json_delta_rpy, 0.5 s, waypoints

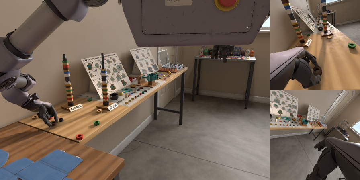R 465 -290 305, 0 0 -100, 100 0 0, 96, tips 15 -12 123, 26 105 124, 5 106 125, -16 106 122, -40 102 103. L 373 533 24, -10 -36 -93, -99 17 4, 14, tips 14 -26 124, 22 -66 126, 5 -44 69, -11 -40 61, -27 -38 56. Base. Camera -470 116 445, 95 1 -30, 0 -100 -2

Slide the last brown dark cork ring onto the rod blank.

{"right": {"position": {"x": -0.1, "y": 0.3, "z": 0.0}}, "left": {"position": {"x": 30.8, "y": -28.1, "z": 87.1}, "rotation": {"roll": -0.1, "pitch": -0.1, "yaw": 0.0}, "grip": 0.00, "thumb": {"thumb_x": 1.9, "thumb_y": -5.3, "thumb_z": -1.0}, "index": {"index_x": 0.0, "index_y": 4.5, "index_z": -1.5}, "middle": {"middle_x": 0.0, "middle_y": 0.0, "middle_z": -3.0}, "ring": {"ring_x": 0.0, "ring_y": -1.6, "ring_z": -3.2}, "little": {"little_x": 0.0, "little_y": -0.5, "little_z": -2.0}}, "base": {"forward": -0.1, "left": 0.1, "turn_left": 0.0}}
